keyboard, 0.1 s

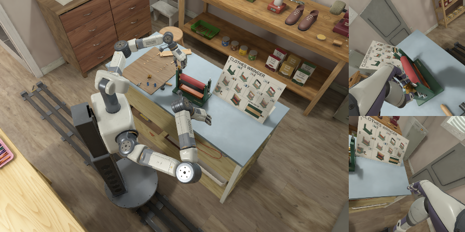R 126 1142 781, 0 100 1, 98 0 21, 96, tips 15 -12 123, 21 106 124, 4 106 125, -13 107 122, -28 104 102. L 31 1239 1323, 1 100 0, -80 0 60, 23, tips 16 -27 124, 21 -65 125, 4 -65 126, -13 -59 122, -27 -61 109. Base. Camera 2293, 0 81 58, 100 0 0

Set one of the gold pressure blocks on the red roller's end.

L> f8 s1 x15
